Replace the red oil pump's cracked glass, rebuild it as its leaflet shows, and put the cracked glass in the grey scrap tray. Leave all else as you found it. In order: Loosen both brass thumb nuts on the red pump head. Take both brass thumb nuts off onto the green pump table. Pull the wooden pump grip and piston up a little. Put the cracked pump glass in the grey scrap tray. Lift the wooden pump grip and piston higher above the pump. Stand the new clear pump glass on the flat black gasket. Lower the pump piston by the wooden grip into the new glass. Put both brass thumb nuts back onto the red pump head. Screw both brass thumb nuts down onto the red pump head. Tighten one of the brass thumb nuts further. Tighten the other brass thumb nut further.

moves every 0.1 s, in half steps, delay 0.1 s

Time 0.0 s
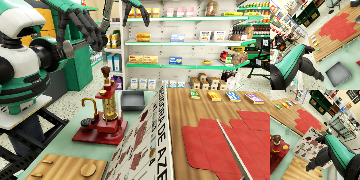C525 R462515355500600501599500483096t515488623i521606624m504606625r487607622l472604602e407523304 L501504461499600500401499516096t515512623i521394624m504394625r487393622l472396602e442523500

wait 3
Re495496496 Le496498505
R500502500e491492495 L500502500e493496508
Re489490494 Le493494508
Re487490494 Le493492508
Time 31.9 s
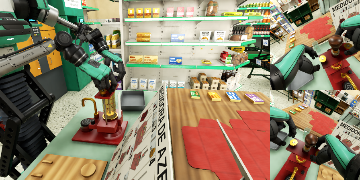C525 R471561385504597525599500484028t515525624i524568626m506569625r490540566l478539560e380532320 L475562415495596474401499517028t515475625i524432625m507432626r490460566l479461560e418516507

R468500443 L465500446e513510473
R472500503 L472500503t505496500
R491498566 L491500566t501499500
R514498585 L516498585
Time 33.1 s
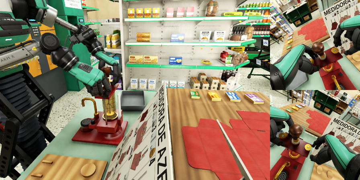C525 R465561377504597525599500483029t515525624i523569626m506568625r490540566l478539560e376532317 L469562407496597475401500517029t515475624i524432625m507428627r490460566l479461560e418516508

R529500560 L532502555e491482527
R527498501 L528500499e511498485
R509500435 L509498435e530516447
R485498417 L485498417e527520444
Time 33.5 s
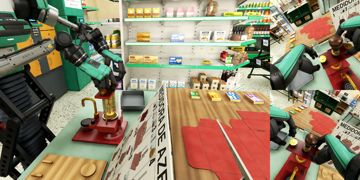C525 R471561385504597525599500484028t515525624i524568626m506569625r490540566l478539560e380532320 L475562415495596474401499517027t515474625i524432625m507432626r490460566l479461560e419515508

R468500445 L465498446
R471498505 L471498505t505495499
R491500566 L491502566t501499499
R514500585 L517500583
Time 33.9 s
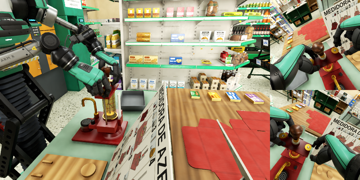C525 R465561377504597525599500483029t515525624i523569626m506568625r490540566l478539560e376533317 L469562407495597475401500517029t515474625i524432625m507428627r490460566l479461560e418516508

R529500560 L532500557
R528498511 L529500507
R514498469 L512496462
R501500458 L498498449
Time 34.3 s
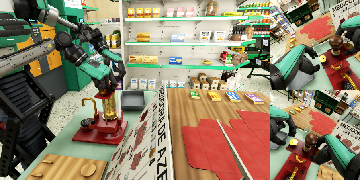C525 R471561386504597525599501484028t515525624i524568626m506569625r490540566l478539560e381533322 L475562416495596474401499517028t515475624i524432625m507432626r490460566l479461560e418515509

R497500472
L499500489
Lt506495500
Rt496504499
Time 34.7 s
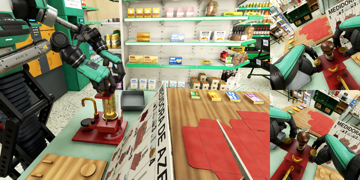C525 R470561382504597525599500484031t517522625i524568626m506568625r490540566l478539560e380533320 L474562410495597475401499517031t511479624i524432625m507432626r490460566l479461560e419516506

R502500486t497505499 L500500487t506494500
R498500461t497506499 L497500470t506492500
R488502454e475486467 L487500462e511504478
R473500472t497507499 L473500479t504491499
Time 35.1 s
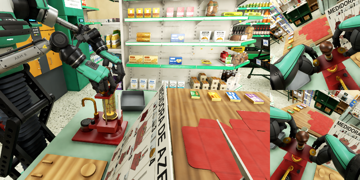C525 R469561378504597525599500483029t514524624i524568626m506568625r490540566l478539560e377532316 L473562407495597474401499517030t516477625i524432625m507432626r490460566l479461560e420517503

R472500516t501501500 L472500516t499498500
R489498566t502498500 L489500566t497502500
R512498580 L514498580t497504500
R528500556 L531500554
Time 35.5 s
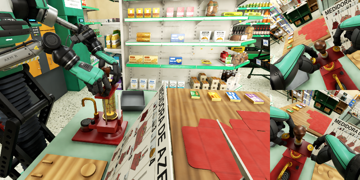C525 R466561382504597525599500483029t514527624i524572626m506570626r490540566l478539560e379534320 L470561412496597475401500517029t516472625i524428626m507429626r490460566l479461560e416515511

R527500501 L530500499
R510500438 L510498436
R487498418 L485500417e529516442
R468500445 L464498448
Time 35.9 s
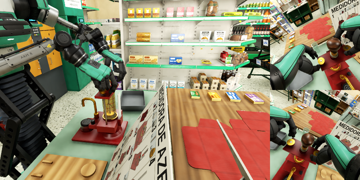C525 R470561380503597525599501484032t519522625i524568626m506568625r490540566l478539560e377532317 L474562410495597474401499517032t510479624i524432625m507432626r490460566l479461560e420517504

R470500503 L471498505t504495500
R491500566 L489502566t501498500
R514498585e543514548 L515500583
R531498561 L532502555
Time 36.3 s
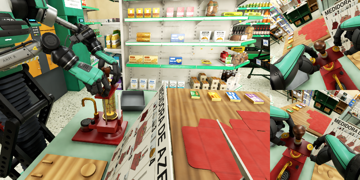C525 R466561382504597526599500483031t515525624i524572626m506570626r490540566l478539560e379534320 L470561412496597475401500517031t515474624i524428626m507428627r490460566l479461560e416515511

R528498499m500496499 L530500499
R509498435 L509498435
R483500417 L483498417
R468500445t498502500 L465498446t501499500
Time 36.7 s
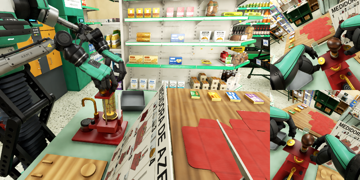C525 R470561380504597525599501484032t517522625i524568626m506568625r490540566l478539560e377532317 L474562410495596474401499517032t512479625i524432625m507432626r490460566l479461560e420517504

R470500507 L470500507e492496516
R490500568 L492500569e475478557
R514498585 L516498585e474472559
R530498556i500495499 L531500552m499506498
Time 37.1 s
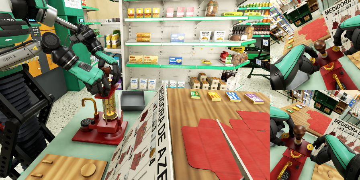C525 R466561382504597525599500483032t515525624i524572626m506571626r490540566l478539560e379534320 L471561413496597475401500517031t515475625i524428626m507429626r490460566l479461560e416514511

R527500494 L528500492
R510500432 L507498433m499500500
R486500415 L485498417m500499500
R469500448 L466498449
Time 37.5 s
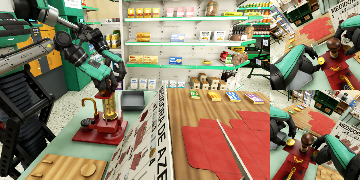C525 R470561380504597525599501484032t516521625i524568625m506568625r490540566l478539560e377532317 L474562410495596474401499517032t513479625i524432625m506432625r490460566l479461560e420517504

R470500509 L472500510
R490498568e520512528 L490500568
R514496585 L515498583
R530500556 L530502550m500505499
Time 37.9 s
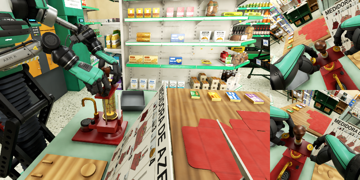C525 R466561382504597525599500483031t515525624i524572626m506571626r490540566l478539560e379533320 L471561413496597475401500517031t515475625i524428626m506429626r490460566l479461560e416515511

R528500505 L529500501m500502500
R514500465 L513496460e523504470
R501500458 L499498451e521506467
R495500475 L497500472
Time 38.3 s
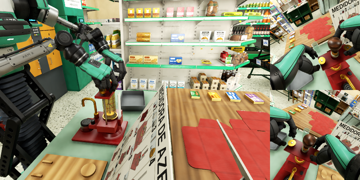C525 R471561383504597525599501484030t516523625i524568625m506568625r490540566l478539560e380533320 L475562412495597474401499517029t514476625i524432625m506432625r490460566l479461560e419515507

hold
R504500501t498505499 L504500501t502494499
Rt499505499 Lt502493499
Rt499506499
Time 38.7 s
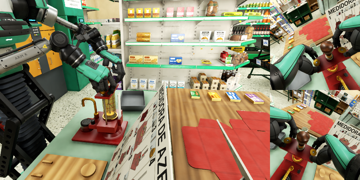C525 R470561382504597525599500484032t515522625i524568625m506568625r490540566l478539560e380533320 L474562410495597475401499517032t514479625i524432625m506432625r490460566l479461560e419516506

Rt500507499 Lt502492499
R503500497500498500500t500504499i500504500m500504500 L503500499501502498500t502494499i500497500m500496500
R502500501494488498500t500498499i500508500m500508500 L502500501505512497500t502500499i500492500m500492500
R503500503488476498500t500497499 L502500501512524496500
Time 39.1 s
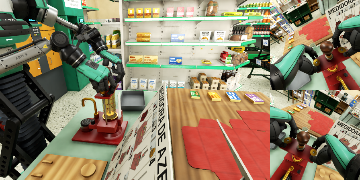C525 R470561381503597525599500485033t515522625i524570625m506570625r490540566l478539560e380532319 L474562410495597475402500518033t516479625i524430625m506430625r490460566l479461560e419515506

R501500504482466498500t500497499 L501500498517534493500t500502499m500495500
R499500504480460498500t500498500 L497500495518540491500
R496500505478456497500t500498500 L495500496520542490500t499501499
R496500505480458498500 L494500498520542490500t499502500
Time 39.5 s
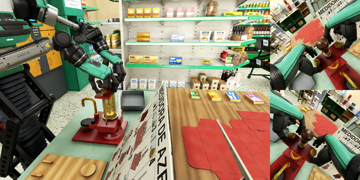C525 R470561382500599513599498510043t515518624i524576625m506576625r490540566l478539560e383529317 L474562410496599488409501542042t516481624i524424625m506424625r490460566l479461560e422513506

R496500505482464498500 L492500498517538493500
R497500503485470499500t500502501i500497500m500497500 L496498499512530496500t499498501i500503500m500503500
R497500501492482499500t500508501i500492500m500492500 L498500499508516496500t500492501i500508500m500509500
Rt500511500i500488500m500488500 Lt500489500i500512500m500512500
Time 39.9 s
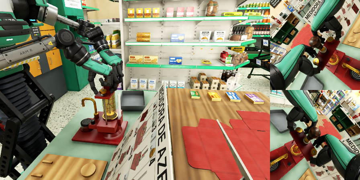C525 R469561382500600500594500534041t515518624i524575625m506575625r490540566l478539560e385526317 L473562410499600500422500563041t515481624i524426625m506425625r490460566l479461560e423510505

Rt500509500i500492500m500492500 Lt500492500i500508500m500508500
Rt501504499i500499499m500499499r500500499 Lt500496499i500501499m500501499r500500499l500500499
Rt501508498i499500499m500500499r500500497l501500498 Lt501492498i500500499m500500499r500500497l500500497
Rt502512496i499498499m500498498 Lt501488497i499503499m500503498
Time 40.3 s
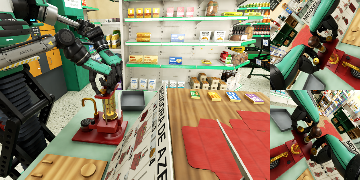C525 R469561382500600500594500535026t515526624i524566625m506566625r490540566l478539560e385526317 L472562410500600500423500564025t515474624i524434625m506434625r490460566l479461560e423510505

Rt501512497r500500497l501500497 Lr500500497l501500497
Rt501513497i500495499m500495499r500500497 Lt501487497i499505499m500505499r500500497l501499498
Rl501500498 Lt501487497i500505499r500500497l501499498
Rr500500497l501500498 Lm500504499r500500497l500500498
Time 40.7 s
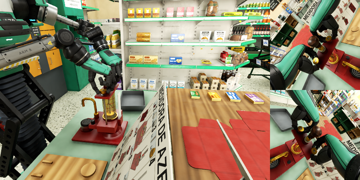C525 R469561382500600500594500535021t515528624i523564624m506564624r490540562l479539556e385526316 L472562410500600500423500564020t515472624i523436625m507437624r490460562l479460556e423510505

Rt501513497l500500498 Lt501486496i500505499r500500497l500500498
Rr500500497l500500498 Ll500500498
Rl500500498 Lr500499497l500499498
R504498501r500501498l500501498 L503498499l500499498
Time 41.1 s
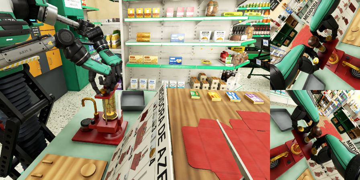C525 R469561382500600500594500535021t515528624i523564624m506564624r490540559l479539554e385526316 L472562410500600500423500564020t515472624i524436625m507437624r490460559l479460553e423510505

R504492501 L503492499
R504484501t502513497l500501499 L503484499r499499499l500499499
R504478501r499501499l500501499 L503476499e506484502
R504472501t502515496i499495499m500495498 L503474499
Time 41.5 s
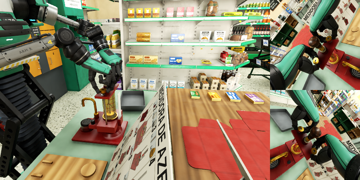C525 R469560382500600500594500535021t515528624i523564624m506564624r490541557l479541552e385526316 L472560410500600500423500563020t515471624i524436625m507437624r490459557l478458552e423509506

R503468503r500501499l500501499 L503470499r500498499
R501470503r500502499 L501472498
R500482500 L500480500
Rm499494498 Lt502488497i499507498
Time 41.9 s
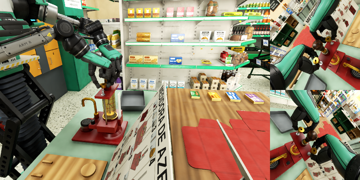C525 R469554382500600500594500535020t516529624i523564625m507564624r490542556l478542551e387524316 L473555410500600500423500563020t515471624i524435625m507436624r490457556l478458551e424507506

hold
hold
R486500491500508500500 L491500514500494500500
R470504477500518500500 L481504532500486500500
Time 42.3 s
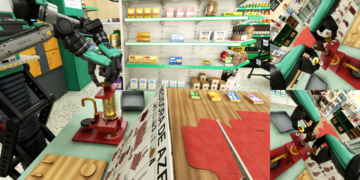C525 R469554382500600500594500535020t516529624i523565625m506564624r490543556l478542551e386524316 L473554410500600500423500563020t515471624i524435625m507436624r490457556l478458551e424507507

R447516462500532500500 L464512558500474500500
R434530451500542500500e440504464 L452522577500464500500
R432554450500540500500 L447548586500460500500
R442578458499530502500 L450576581499462502500
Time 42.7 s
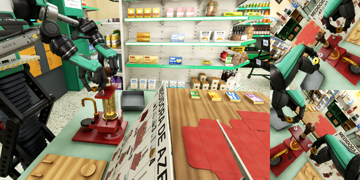C525 R458558374500600500599500511020t516529624i523565625m506564624r490543556l478542551e374525309 L465558423501600500411501546020t515471624i524435625m507436624r490457556l478458551e415508518

R461606472499516502500 L466606558501476503500
R480624485 L482624534
R494634494 L493636515e485540489
R499634497t500513497i499493499 L499636504e493544477
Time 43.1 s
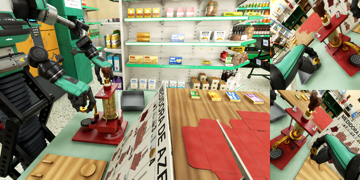C525 R451581369499600500600501501020t516529624i523565625m506564624r490543556l478542551e365530309 L459580434499600500406499533020t515471624i524435625m507436624r490457556l478458551e408514520

R499630502 L500634500e495548469
R497624503 L498628499e492550466
R497604501 L498608499e492546468
R500582500 L500586500e493536470
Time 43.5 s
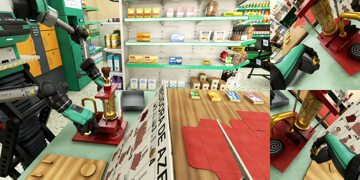C525 R451607368499600500600501501020t515529624i523564625m506564624r490543556l478542551e363537316 L458608434499600501406499533020t515471624i524435625m507436624r490457556l478458551e406524514

R502556501 L502558501e496526480
R499536502 L502536501e496516486
R499524502 L500526500e497512491
R500516500 L501518498
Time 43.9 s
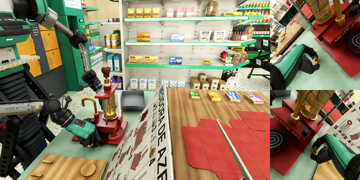C525 R450619368499600500600501501020t515529624i523564625m506564624r490543556l478542551e363540319 L458619434499600501406499534020t515471624i524435625m507436624r490457556l478458551e406528510

R500510500 L501512498
R500504500
hold
Lt503489497m499505498
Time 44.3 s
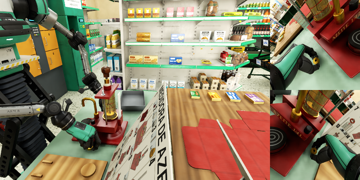C525 R451620368500600500600500501020t515529624i523564625m506564624r490543556l478542551e363540320 L459621434499600500406499534020t515471624i524435625m507436624r490457556l478458551e406529509

Rt501510497i499495498m500495498 Lt502491498i499506499m499504499
Rt500503499i500498499m500498499 Lt500497500i500502500m500501500
Rt500499500i500501500m500501500 Lt499500500i500499500m501499500
Rt500499500i500502500m500502500 Lt499501500m501498500
